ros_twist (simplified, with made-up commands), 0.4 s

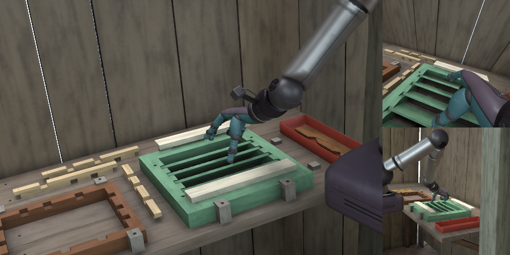R 539 109 90, 21 44 -87, 97 -19 14, 96, tips 15 -12 123, 23 106 124, 6 106 125, -10 41 66, -21 39 59. Base. Camera -462 804 680, 78 -48 -40, -56 -82 -10

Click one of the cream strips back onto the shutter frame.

twist: {linear: {x: -0.090, y: 0.018, z: 0.009}, angular: {x: -0.21, y: 0.16, z: 0.00}}
gripper: {position: 0.074}
thumb: {thumb_x: 0.000, thumb_y: 0.043, thumb_z: 0.001}
index: {index_x: 0.000, index_y: -0.030, index_z: 0.002}
middle: {middle_x: 0.000, middle_y: -0.031, middle_z: 0.000}
ring: {ring_x: 0.000, ring_y: 0.000, ring_z: 0.000}
little: {little_x: 0.000, little_y: 0.000, little_z: 0.000}
cmd_vel: {linear: {x: 0.000, y: 0.000}, angular: {z: 0.000}}
